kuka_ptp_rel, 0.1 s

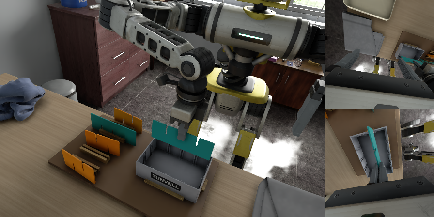R joints 101 30 -101 103 -82 83 -16, 423 -90 893, 0 0 -100, -100 5 0, 2. L joints 126 27 -112 70 -59 97 -141, 510 176 1080, 0 0 -100, 0 -100 0, 110. Torso joints 335. Base. Camera 858 -4 1311, -75 -26 -61, -39 92 9

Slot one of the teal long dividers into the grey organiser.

R: PTP_REL {A1 -0.09, A2 0.03, A3 -0.05, A4 0.04, A5 -0.10, A6 -0.09, A7 0.02}
R: GRIP(0.0)
